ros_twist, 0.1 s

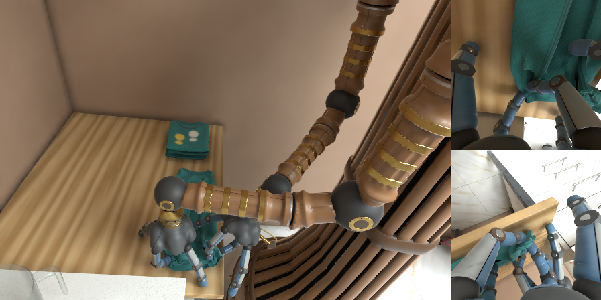R 410 221 31, 52 38 -76, 60 48 64, 3, tips 0 -12 175, 116 0 177, 0 10 174, -116 0 177. L 530 236 17, 0 0 -100, -49 -87 0, 9, tips 0 17 174, 124 0 173, 0 -12 172, -124 0 173. Camera 415 692 827, 1 -77 -63, -99 -10 12

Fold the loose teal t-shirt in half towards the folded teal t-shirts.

right_twist: {linear: {x: 0.000, y: 0.000, z: 0.000}, angular: {x: 0.00, y: 0.00, z: 0.00}}
right_gripper: {position: 0.000}
right_thumb: {thumb_x: 0.000, thumb_y: 0.000, thumb_z: 0.000}
right_index: {index_x: 0.000, index_y: 0.000, index_z: 0.000}
right_middle: {middle_x: 0.000, middle_y: 0.000, middle_z: 0.000}
right_ring: {ring_x: 0.000, ring_y: 0.000, ring_z: 0.000}
left_twist: {linear: {x: 0.002, y: 0.003, z: -0.005}, angular: {x: 0.00, y: 0.00, z: 0.00}}
left_gripper: {position: 0.019}
left_thumb: {thumb_x: 0.000, thumb_y: 0.000, thumb_z: 0.000}
left_index: {index_x: 0.000, index_y: 0.000, index_z: 0.000}
left_middle: {middle_x: 0.000, middle_y: -0.016, middle_z: 0.013}
left_ring: {ring_x: 0.000, ring_y: 0.000, ring_z: 0.000}
